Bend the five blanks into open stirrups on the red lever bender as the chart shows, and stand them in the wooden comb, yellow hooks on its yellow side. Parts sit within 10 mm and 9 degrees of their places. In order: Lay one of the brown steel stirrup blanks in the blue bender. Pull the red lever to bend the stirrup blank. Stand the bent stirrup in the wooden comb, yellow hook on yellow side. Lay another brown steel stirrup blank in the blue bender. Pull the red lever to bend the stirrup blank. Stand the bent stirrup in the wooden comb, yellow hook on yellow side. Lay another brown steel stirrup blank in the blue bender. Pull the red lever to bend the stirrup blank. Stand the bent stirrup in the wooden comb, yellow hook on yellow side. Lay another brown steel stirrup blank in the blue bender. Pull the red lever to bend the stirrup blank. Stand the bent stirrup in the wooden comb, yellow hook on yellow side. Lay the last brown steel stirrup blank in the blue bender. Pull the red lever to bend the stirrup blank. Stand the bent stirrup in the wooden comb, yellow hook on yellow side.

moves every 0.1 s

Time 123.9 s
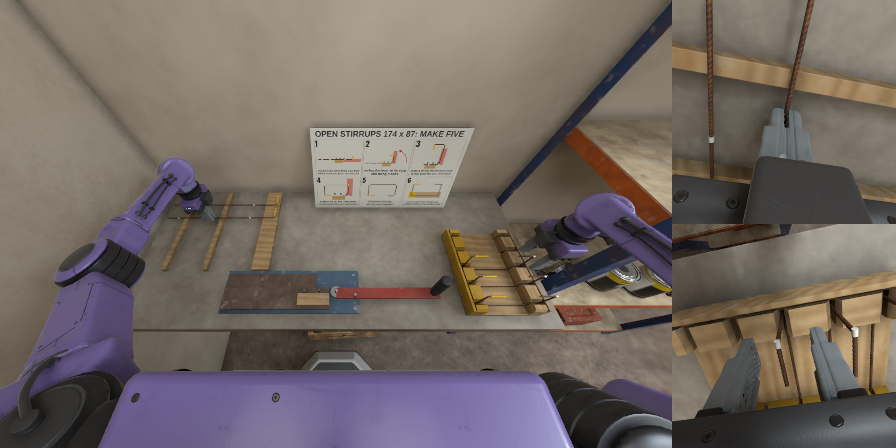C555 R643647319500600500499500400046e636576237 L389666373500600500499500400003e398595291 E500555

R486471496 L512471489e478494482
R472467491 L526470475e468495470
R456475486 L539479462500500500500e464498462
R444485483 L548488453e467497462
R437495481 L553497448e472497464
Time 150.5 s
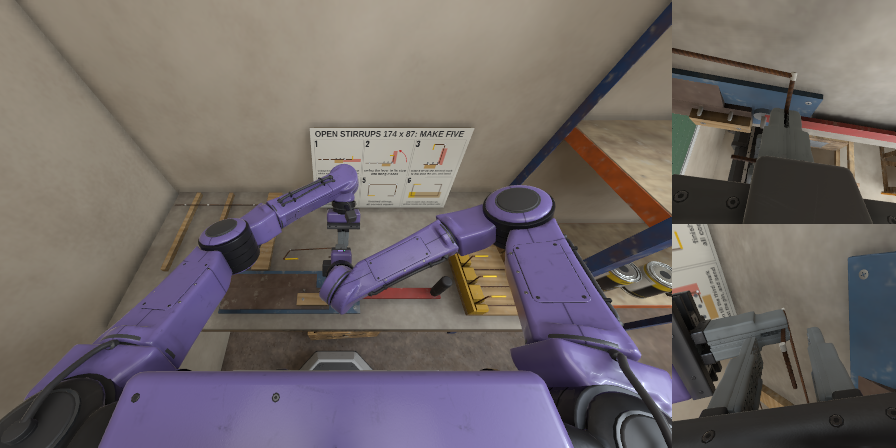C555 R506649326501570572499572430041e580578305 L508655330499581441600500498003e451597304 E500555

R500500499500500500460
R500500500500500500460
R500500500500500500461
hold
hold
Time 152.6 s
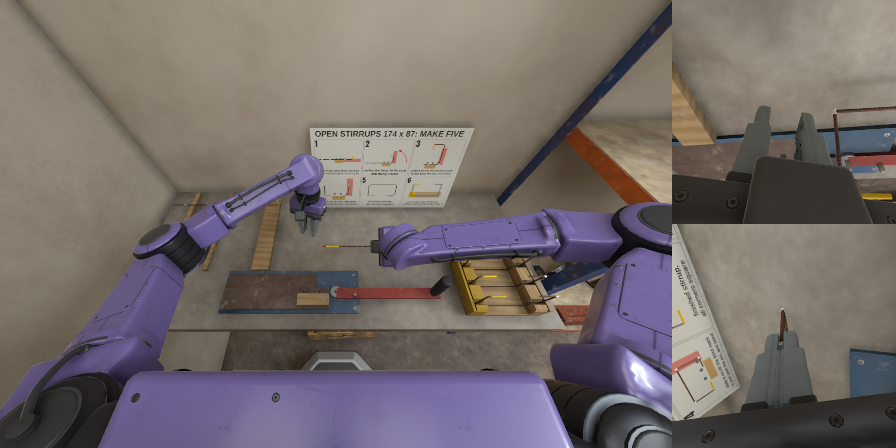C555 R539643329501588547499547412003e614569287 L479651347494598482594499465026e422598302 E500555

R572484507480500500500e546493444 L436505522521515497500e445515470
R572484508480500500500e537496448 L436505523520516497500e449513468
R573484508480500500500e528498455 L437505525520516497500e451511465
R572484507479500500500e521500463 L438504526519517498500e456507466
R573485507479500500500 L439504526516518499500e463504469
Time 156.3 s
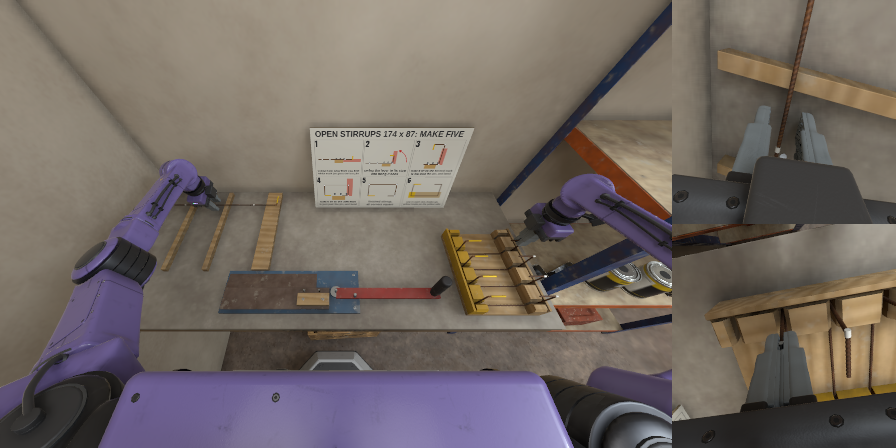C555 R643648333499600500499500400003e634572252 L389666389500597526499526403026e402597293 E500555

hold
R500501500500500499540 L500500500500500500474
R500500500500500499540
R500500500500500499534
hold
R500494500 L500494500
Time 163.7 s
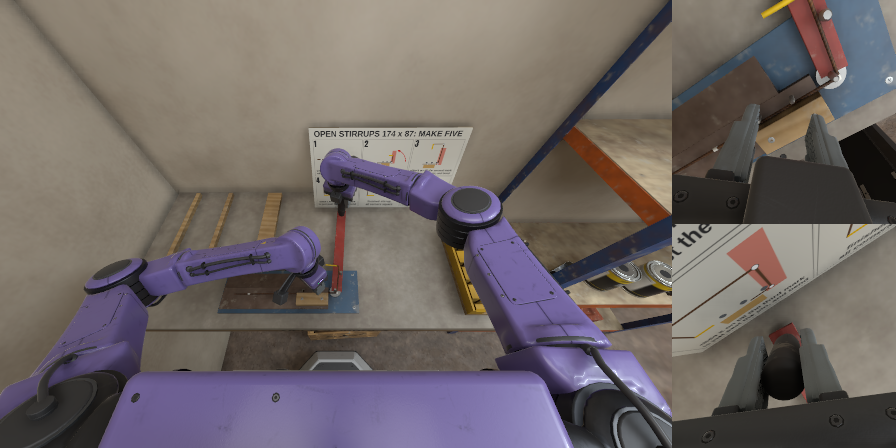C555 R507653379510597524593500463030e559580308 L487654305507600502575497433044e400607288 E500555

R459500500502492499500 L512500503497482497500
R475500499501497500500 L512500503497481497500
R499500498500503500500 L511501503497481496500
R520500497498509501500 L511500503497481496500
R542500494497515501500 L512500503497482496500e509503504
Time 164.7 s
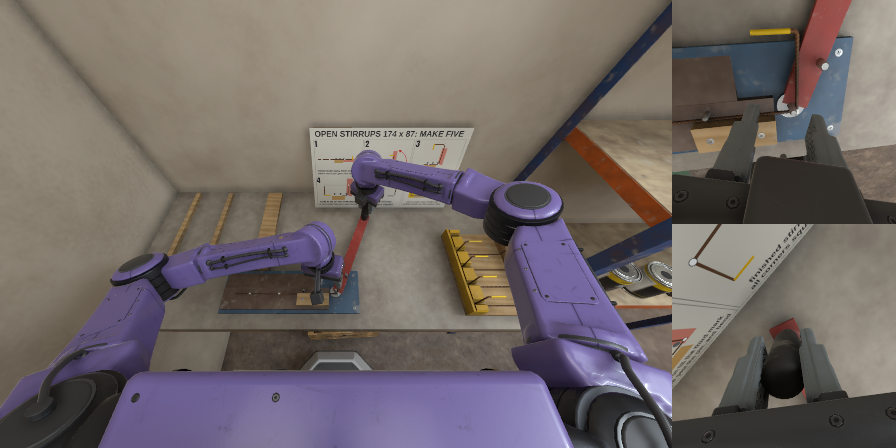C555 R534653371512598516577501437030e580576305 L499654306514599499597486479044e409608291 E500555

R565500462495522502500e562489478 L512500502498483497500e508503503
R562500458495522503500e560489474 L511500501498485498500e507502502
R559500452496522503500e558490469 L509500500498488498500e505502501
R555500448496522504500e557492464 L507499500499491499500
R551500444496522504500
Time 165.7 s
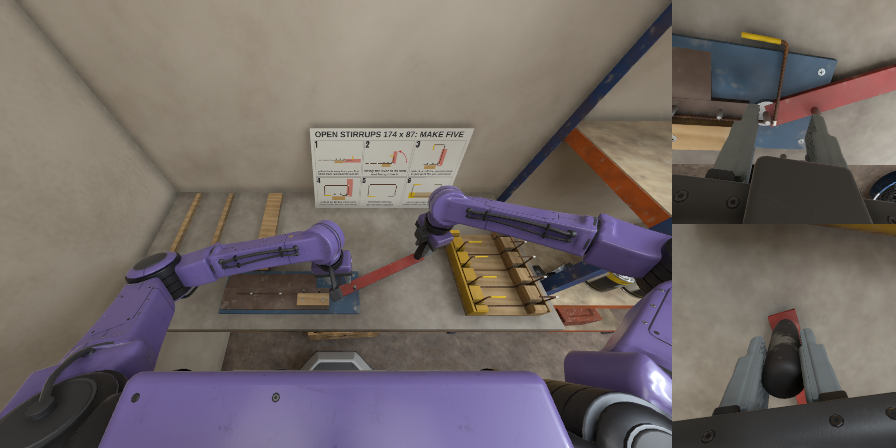C555 R572654329506600502526501404029e624571275 L506656309517599500599483498044e414610292 E500555

R519500426498522504500 L510519512
R513500427498521505500 L506523507e508513496
R508500436499518504500 L502523502
R503500449499514503500 L501521500
R501500467499509502500 L500515500
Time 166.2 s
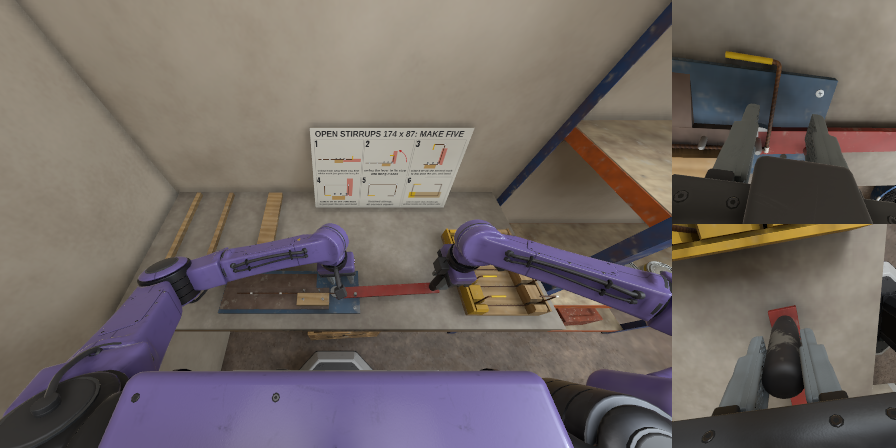C555 R576653304501600501500501400029e634574251 L508664312517599500599483498044e417614292 E500555

L501511500
L508506501
L517503500e516505503
L530501499e528505506
L542500499e539505508
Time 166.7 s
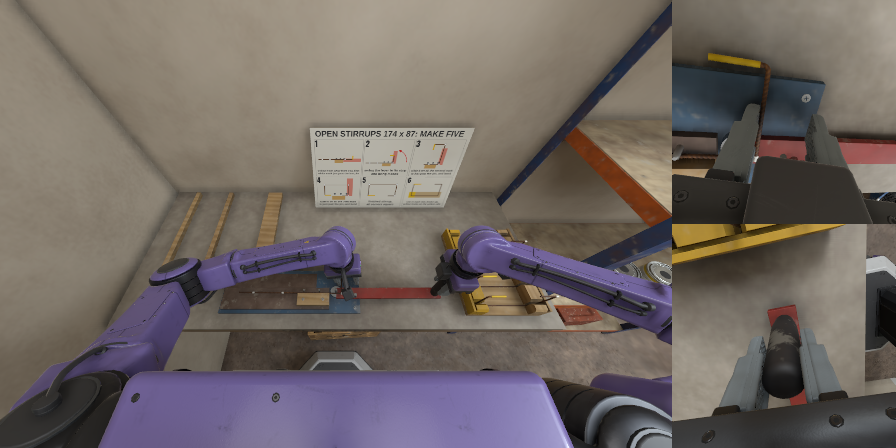C555 R576653302500600500498500400029e635574247 L514666311517599500599483498044e421615292 E500555

L552500499e549502510
L559500499e556501509
L563499499e561499506
L565499499e563497503
L563499499e561494499
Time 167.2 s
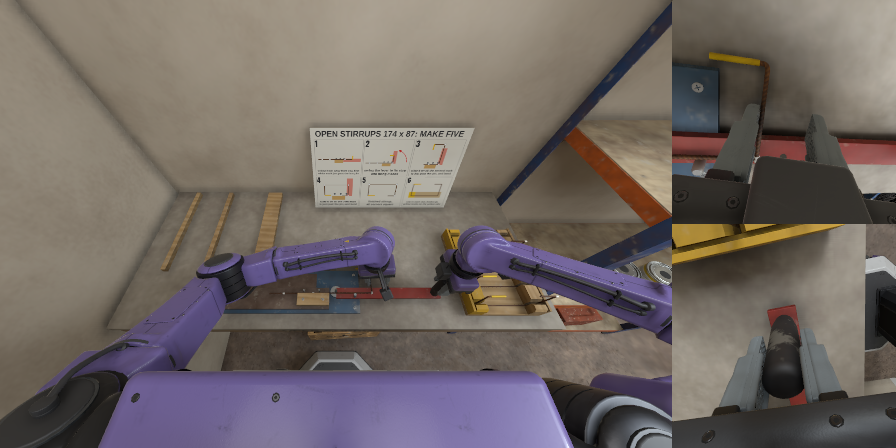C555 R576653302500600500498500400029e635574247 L537667311517599499599483498044e443616295 E500555

L558499499e557493496
L547499500e546492495
L535499500e534494495
L521499500
L511499500
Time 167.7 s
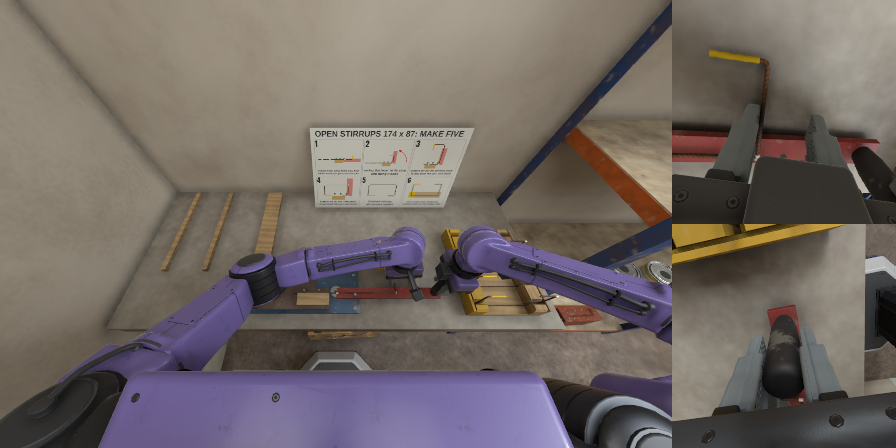C555 R576653302500600500498500400029e635574247 L553667311517599500599483498044e461613293 E500555

hold
hold
hold
hold
L498488500
R500501501500499500500 L493477500
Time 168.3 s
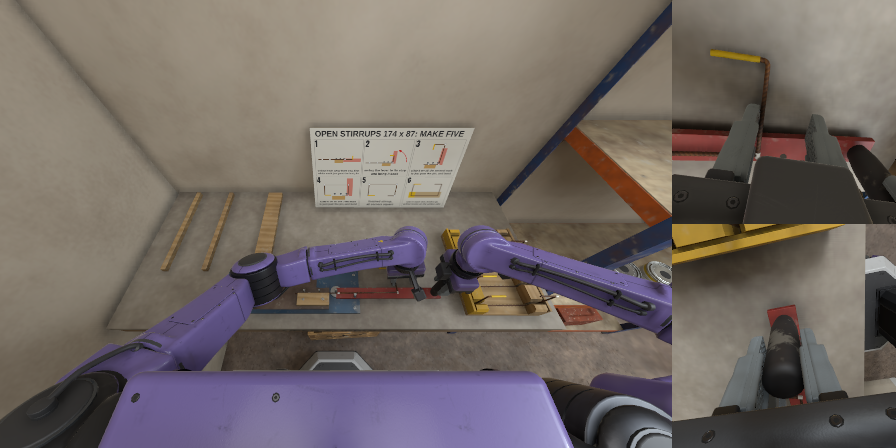C555 R576653302500600500498500400029e635574247 L553665311517599500598483498044e462613293 E500555

R500501512500496499500 L478468498e477494511
R499501526500491498500 L461467497e460496512
R497501546500486497500 L444475496e444501510
R493501563501482496500 L432485496e433503505
R487501581501479495500 L425495497e427504499
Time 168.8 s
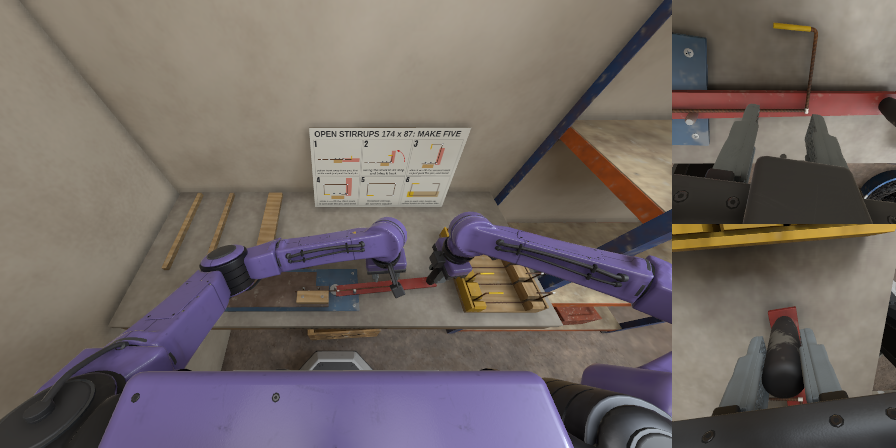C554 R575654315503600500513500401029e632573261 L536654311518598501598482498044e446612301 E500555

R479501590501477495500 L421500499e425503493
R471501589502477495500 L422502499e427500488
R464500583503477495500 L427501497e432498484
R457500577503477495500 L440500496e445496484
R451500574504477495500 L454501498e459496486
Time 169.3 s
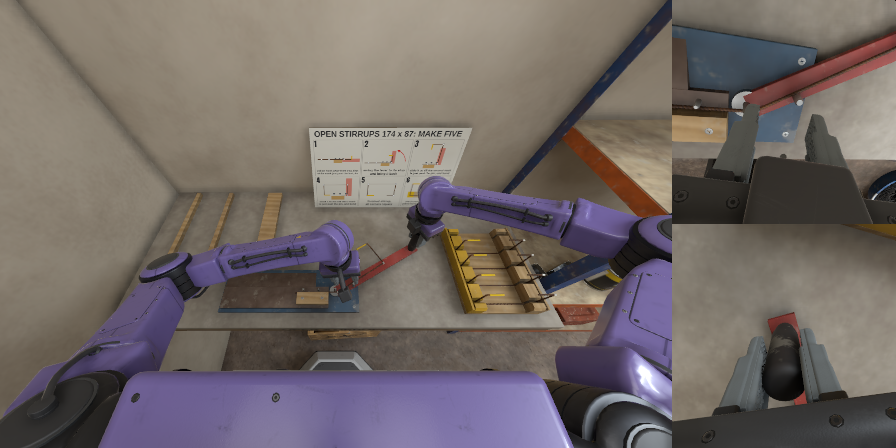C555 R566654343509599504544499410029e617570285 L508654308518598501598482498044e418612295 E500555

R444500570504477496500 L471501500
R438500566504477496500
R433500560504477496500e435510541
R429499555504477496500e432513534
R426499548504477496500e430513529
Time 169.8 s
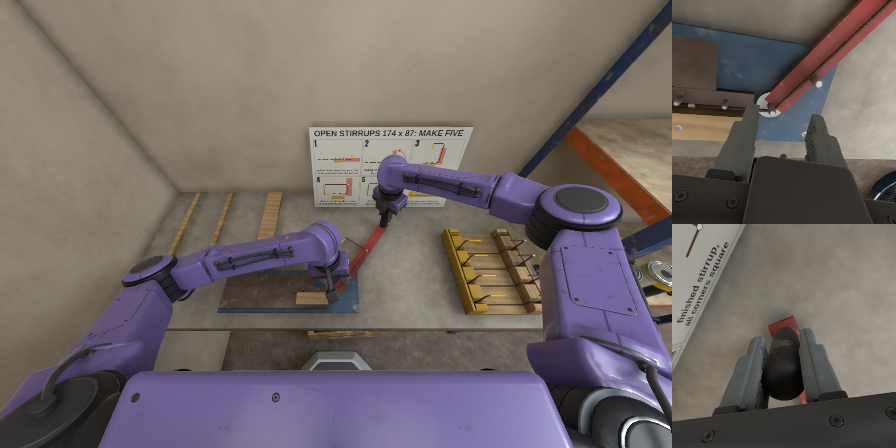C555 R545653366513599511570499428029e595573301 L503653307517599500599483498044e411611292 E500555

R425499540505477496500e430513523
R420499534505477497500e428513517 L499501501
R415499528505477497500e426512512
R411499522505477498500e427512507
R411499515505478498500e428512502
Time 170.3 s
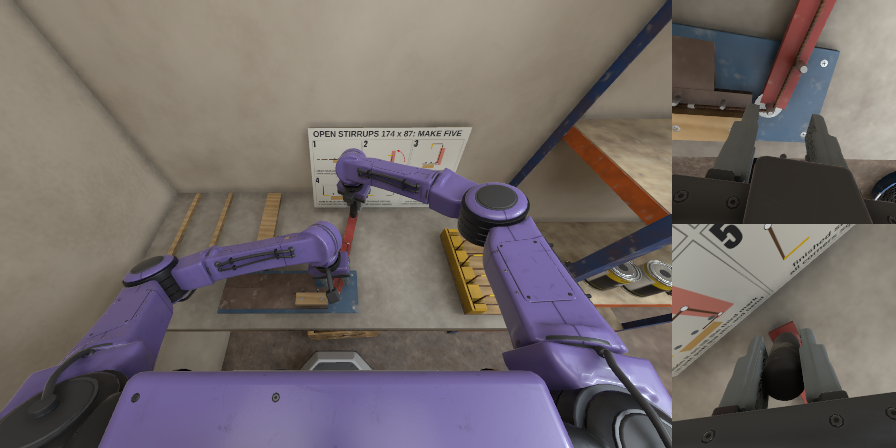C555 R517654378511597521589500454030e569578308 L503654307517599500599483498044e411611292 E500555

R423499508504482499500
R438500503503487499500
R458500500502492500500
R474500499501497500500 L497500501
R498500498500503501500
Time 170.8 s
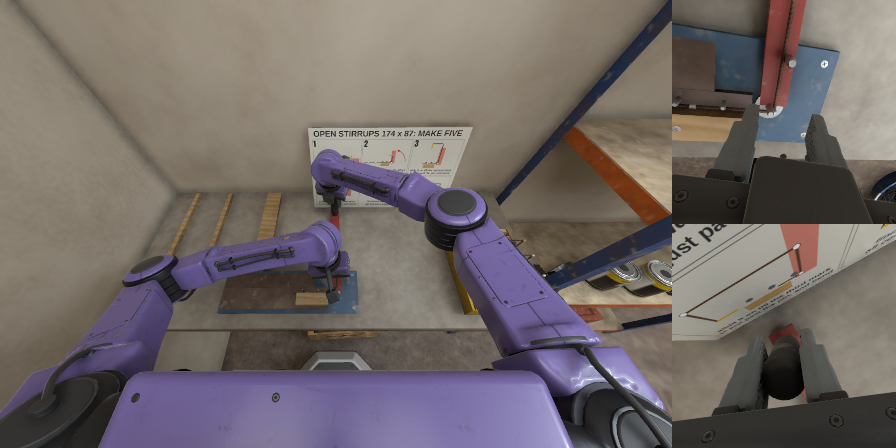C555 R503653379509596525594500467030e553580307 L503654307517599500599483498044e411611292 E500555

R519500497499509501500
R541500494497515501500e540494503
R560500490496520502500e554492501
R574500484495522502500e561492498
R577500478496522503500e566489493 L504499498
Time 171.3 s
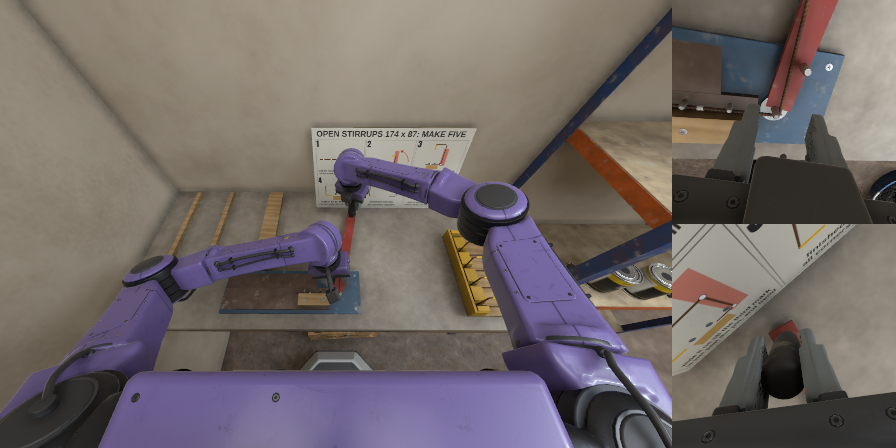C555 R522653376512597519585501447030e570578307 L504654307517598500598483498044e413611291 E500555

R575500472496522502500e568489487
R570500467496522502500 L500500499
R565500462495522503500
R562500457495522503500
R559500452495522503500e559492469 L500499499
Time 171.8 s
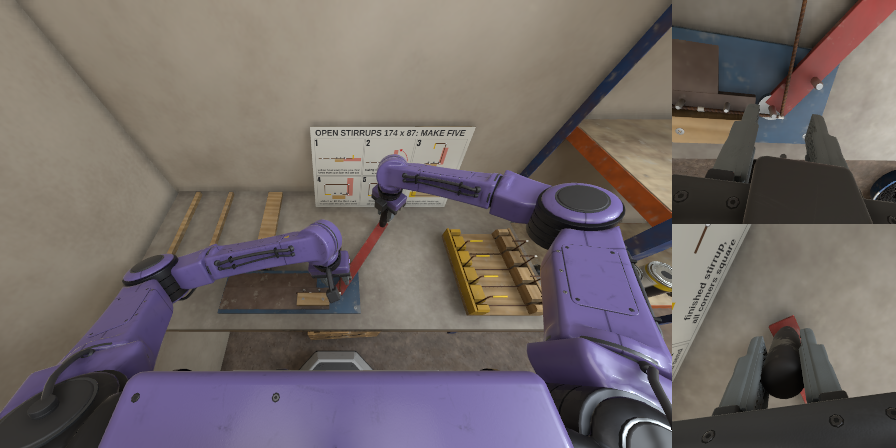C555 R549653362512599511565501424029e596572300 L504653307517598500598483498044e413611291 E500555

R556500448496522504500
R551500444496522504500
R546500440497522504500 L500501500
R541500436497523504500 L502503502
R536500433497522504500e545500448 L505505506
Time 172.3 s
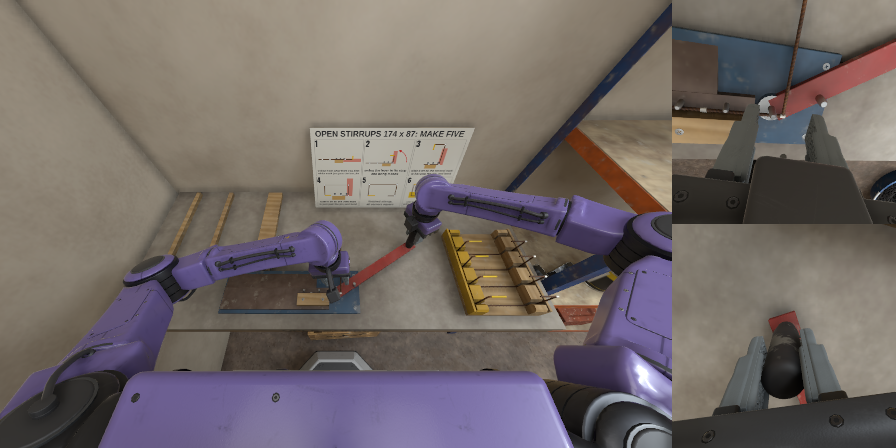C555 R567654340508600505538501408029e617570284 L504654307517599500598483498044e413611291 E500555

R530500430497522505500e542504442 L510509511
R525500428497522505500 L513513514
R519500427498522505500 L511519511
R513500428498521504500 L507522507e508511494
R508500436498518504500 L503524502
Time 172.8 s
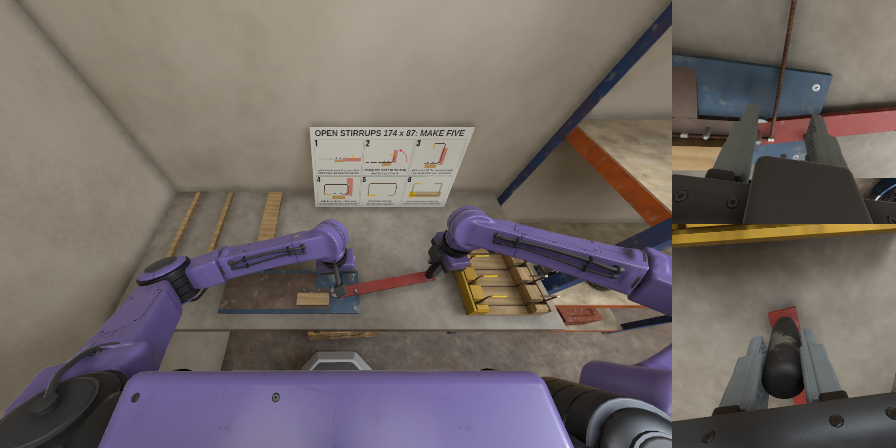C555 R576653312502600501508501400029e632571259 L508660311517599499599483498044e417613292 E500555

R503500448499514503500 L501521500
R501500467499509502500 L500517500
R500500483 L501511500
L507507501
L516503500e515505503
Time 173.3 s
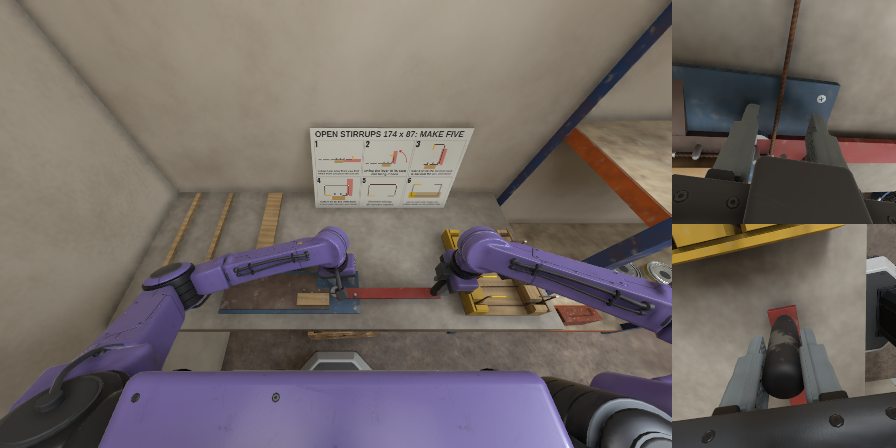C555 R576654302500600501498501400029e635574247 L509666312517599500599483498044e418616290 E500555

L529501499e527505506
L540500499e537504508
L547499499e544502509
L549499500e546501508
R500500499 L543499500
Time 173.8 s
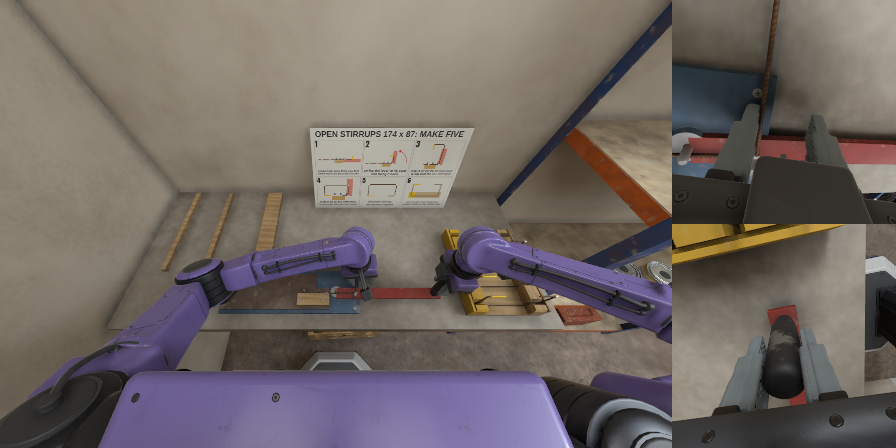C555 R576654302500600500498500400029e635574247 L525667311517599500599483498044e432618293 E500555

L533499499
L520499499
hold
hold
hold
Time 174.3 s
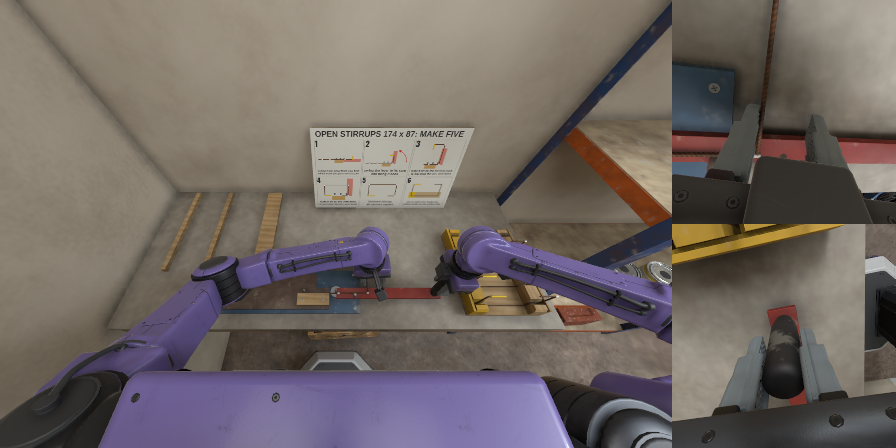C555 R576654302500600500498500400029e635574247 L532667311517599500599483498044e440617294 E500555

hold
L499492500
R500500502500499500500 L496482500e495495504
R500500512500496499500 L486471498e486491506
R499500526500491498500 L475465497e475489506
R497500546500486497500 L460471494e461490502
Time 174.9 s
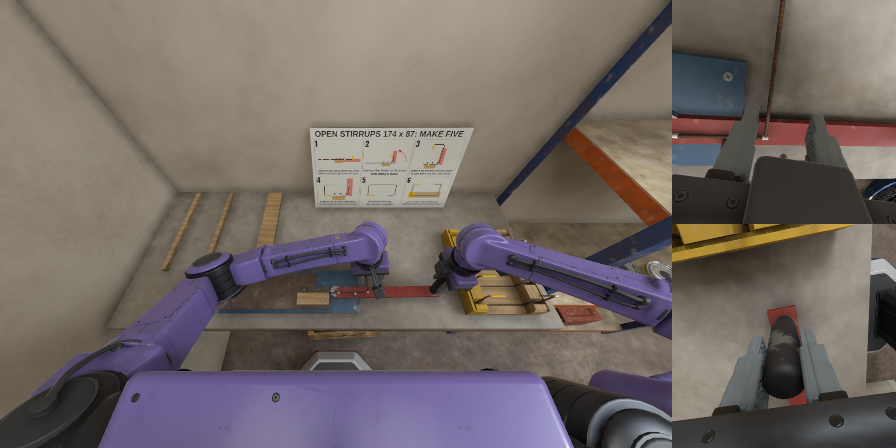C555 R576654305501600500501500400029e634573251 L528659311517598500598483498044e436615296 E500555

R493500562500482496500e480491557 L449481493e450493496
R487500574501479495500e473492565 L444491491e446496490
R479500585502477495500 L444497494e447496486
R471500587502477495500 L453501498e457496486
R463500585502477495500 L464502500e468497488
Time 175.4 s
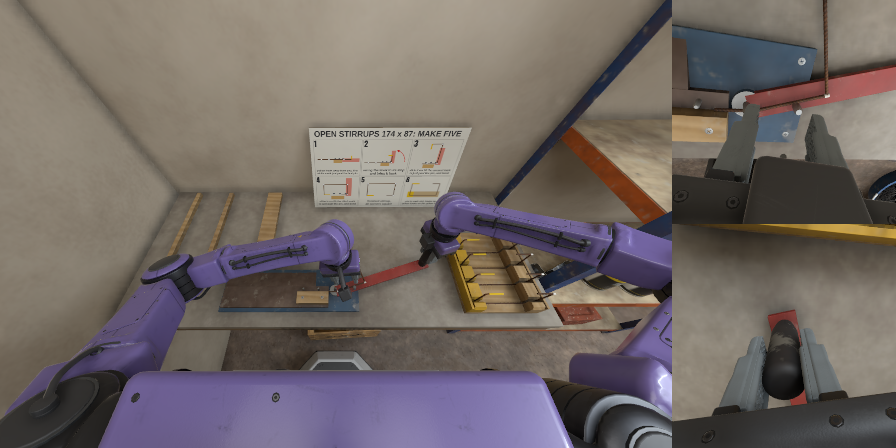C555 R572654329506600501529499404029e625570275 L508654309518598501598482498044e416613294 E500555

R457500579503477495500 L478501500
R451500573503477496500
R445500569504477496500
R439500565504477496500e438509545 Le500500500
R433500560504477496500e435511541
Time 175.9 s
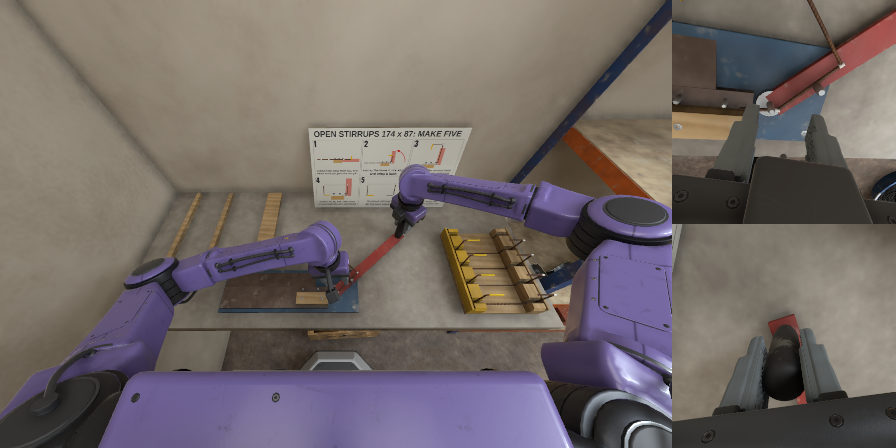C555 R558654353511599507555500417029e604571296 L503654308517599500599483498044e411612292 E500555

R429499554504478496500e432513534
R426499547504478496500e430512529 L498501502
R422499542505478496500e429514523 L498501502
R418499535505477497500
R415499528505477497500
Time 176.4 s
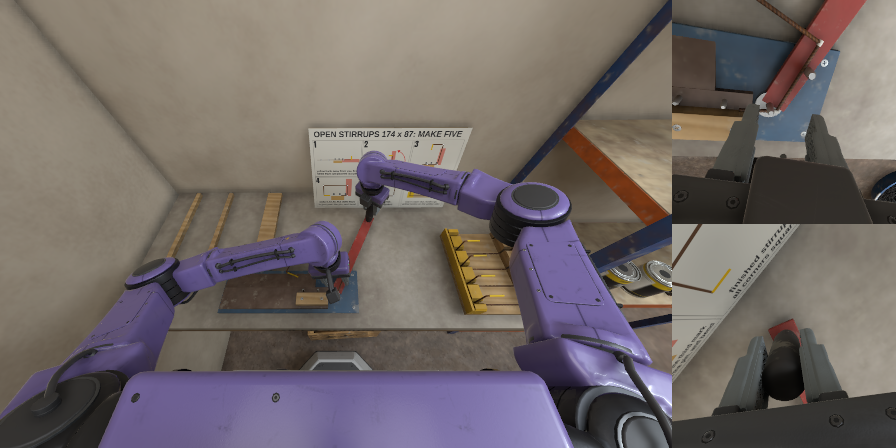C555 R532654373512598516580500440030e579576306 L503654307517599500599483498044e411613292 E500555

R413500521505477497500
R413500514505478498500e429511501
R425500508505482498500e441511497
R440500503504487499500
R460500500502492499500
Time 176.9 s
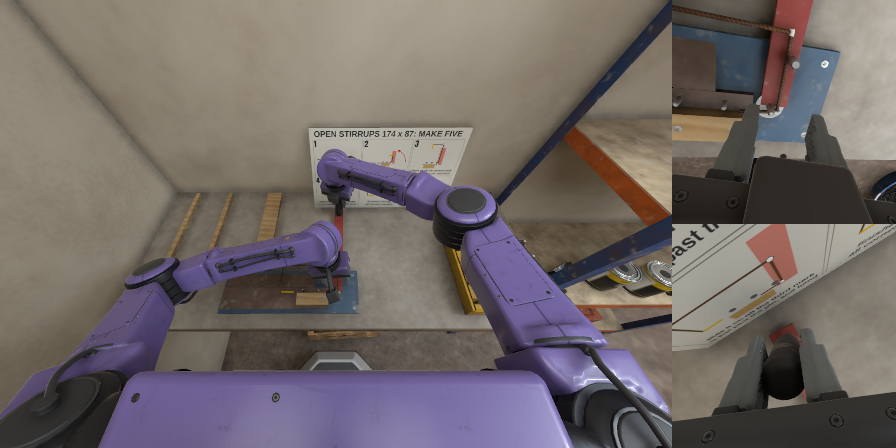C555 R506654379510596525593500464029e556580307 L503654307517599500599483498044e412612291 E500555

R477500499501497500500
R501500498499504501500
R522500497498510501500
R543500494497515501500e541493503
R562500490496519502500e555492502
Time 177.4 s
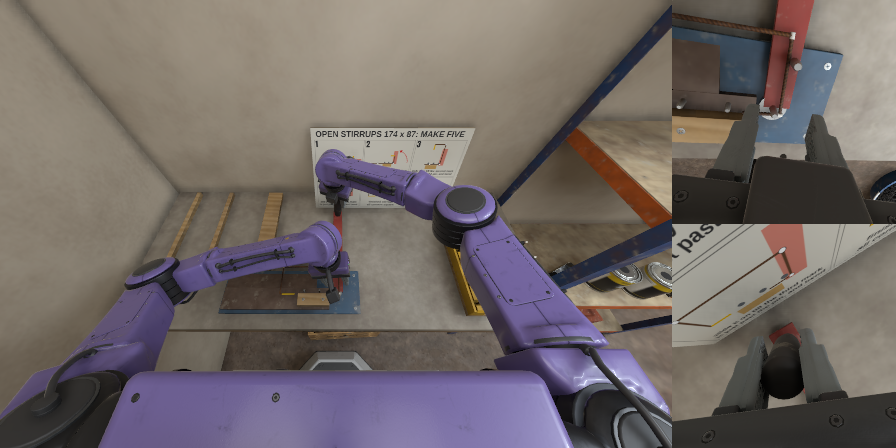C555 R509653378510597524592500460029e561579307 L504654307517598500598483498044e414612290 E500555

R574500484496522502500e564491497
R577500478495522503500e567490492
R575500472495522502500e565488488
R570500467495522502500e563488484 L500500499
R565500462495522502500e562488479
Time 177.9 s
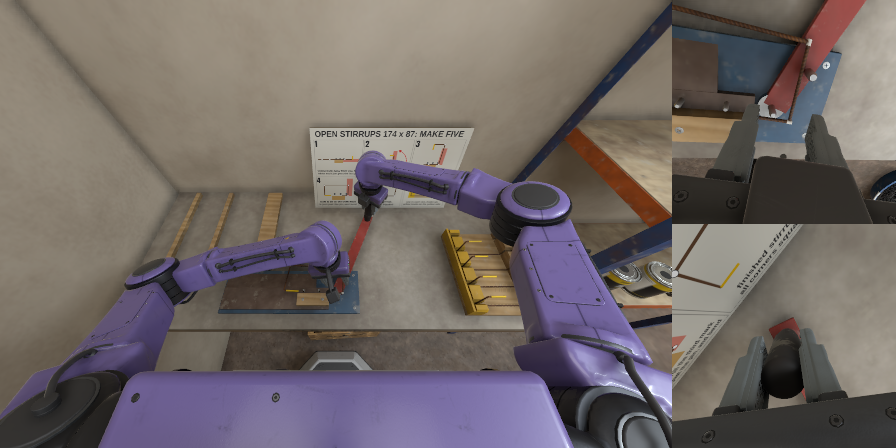C555 R533654372512598516578501437029e585575304 L504654307517599500599483498044e412612290 E500555

R562500457496523503500e562490474
R559500452496522503500 L500500499
R556500447496522504500
R551500443496522504500
R547500440496523504500e553496455
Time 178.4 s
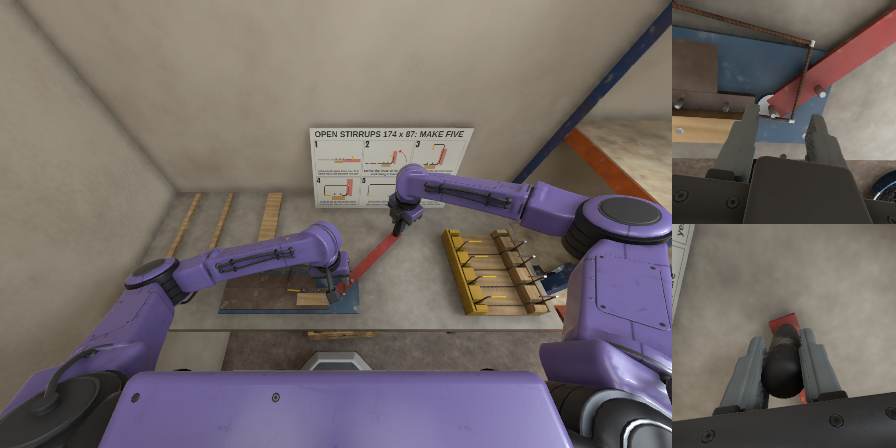C555 R559654352510599508552501415029e609571292 L504654307517599500598483498044e413613290 E500555

R541500436497523504500
R537500433497522504500
R531500430497522504500 L503502499500500503500
R526500428497522505500 L505505500500500506500
R519500426498522505500e534510434 L509509501500500510500
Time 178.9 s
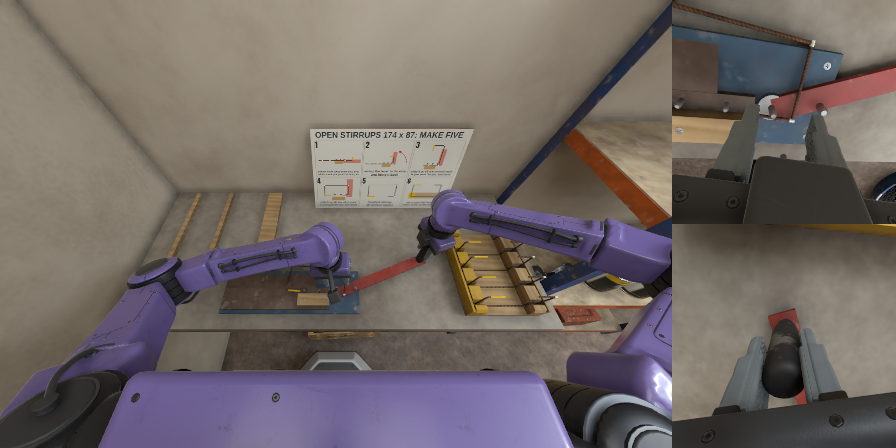C555 R573654326506600502523501403029e627571271 L504656307515599500599485498044e414613291 E500555

R514500427498521505500 L511512501500500512500
R508500436499518504500 L511511501500500512500
R504500448499514503500 L509509501501500510500
R501500467499509502500
hold
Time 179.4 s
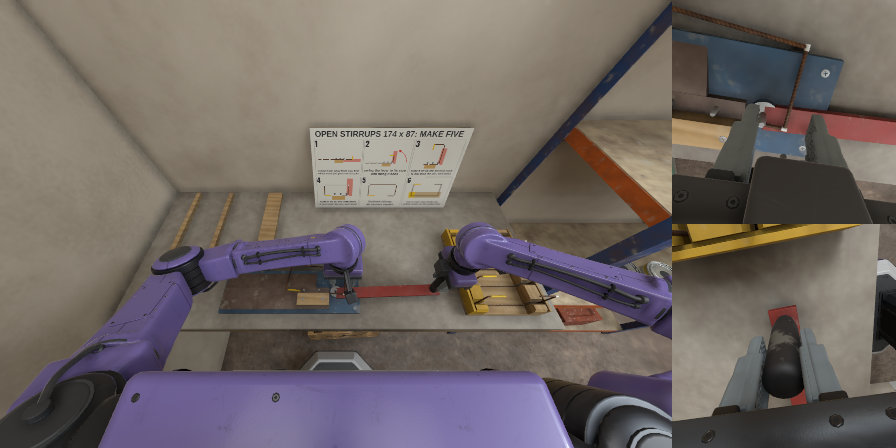C555 R576654303501600501499501400029e635574249 L508659308501600500600499498044e424610297 E500555

L501501500500500501500
hold
R500501498
hold
hold
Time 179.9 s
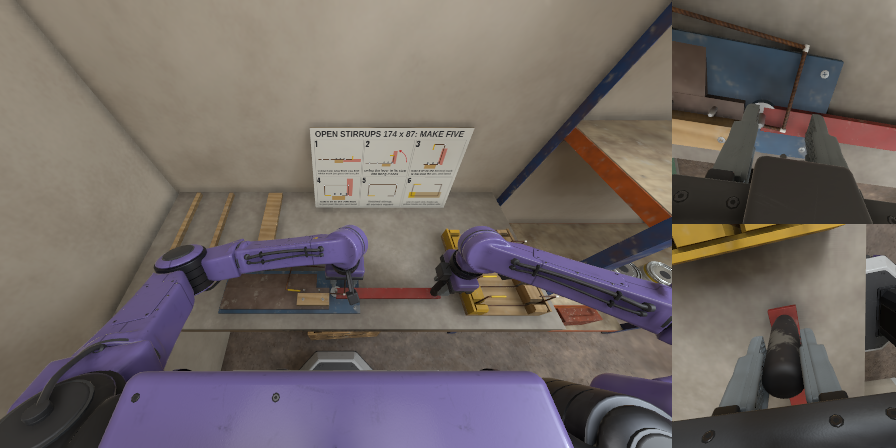C555 R576654302500600501498501400029e635574247 L508659307500600500600500498044e425610297 E500555

R500501499499499500512 L502504505500503500482
R498500499 L504508510500505500500
R488499500 L506514513500506500500e508509496
R476497500 L505518512500506500500e507511494
R466496500 L503520508e505512493
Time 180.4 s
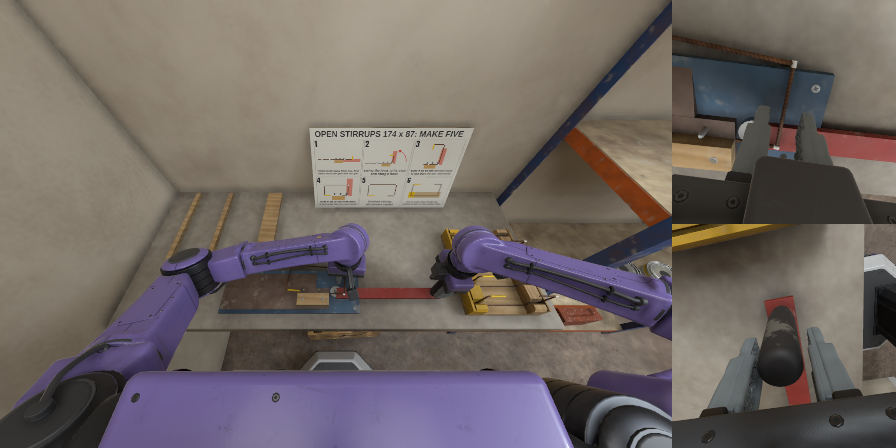C555 R572653302500600500498500400041e634574250 L510663311500600500600500492026e427612296 E500555

R464496500 L501519504e503511494
R472497500 L500514501
hold
hold
hold
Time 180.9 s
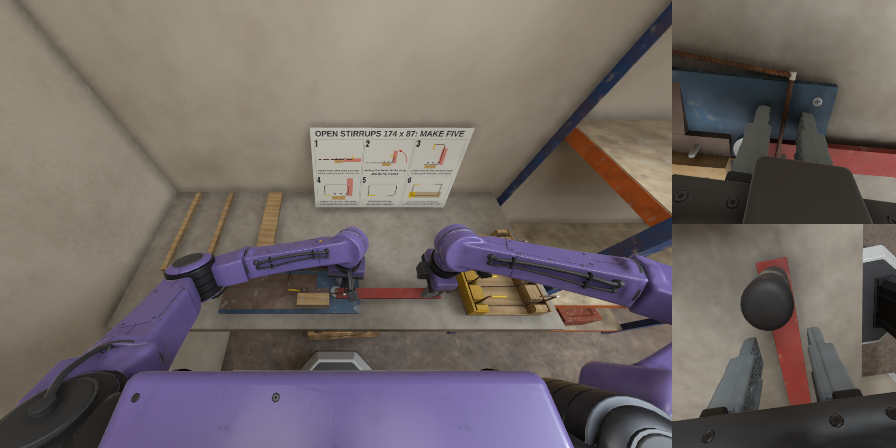C555 R564652302500600500498500400041e632572260 L510667312500600500600500491026e428614295 E500555

hold
hold
L500500500500500500474
hold
hold
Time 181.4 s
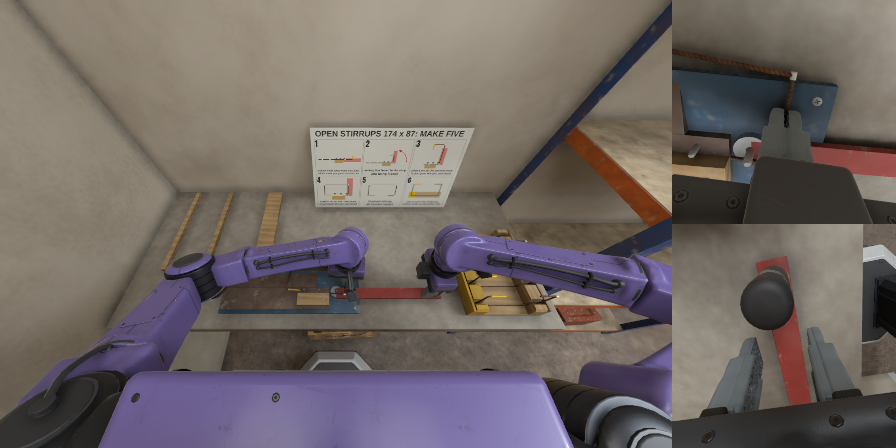C555 R564652302500600500498500400041e632572260 L510667312500600500600500491003e428614295 E500555

L500500500
R499500501501500500500 L500499500
R493500507504500500500 L499498500496500500500
R486499514507500500500 L499495499492499500500
R475498524513500500500 L499491499486499501500
R465497531518500500500 L499488498481498501500e508491507
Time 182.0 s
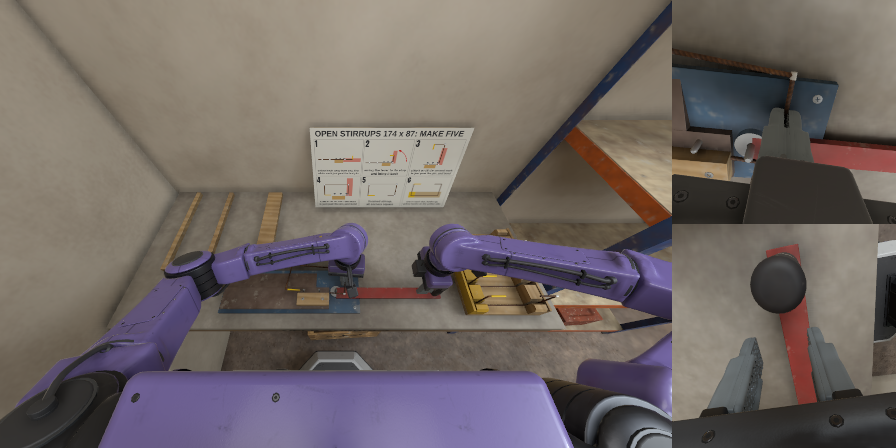C555 R560652305500600506498506400041e630571264 L510666311500600493600500491003e428613296 E500555

R458496533522500500500 L499485500478498501500e511490508
R454495531524500500500 L498484504476497501500e513488509
R452495527525500501500 L498482518476497501500e520483513
R452494524526500501500 L498482533475497501500e529479515
R452494521526500501500 L498482544476497501500e539475516
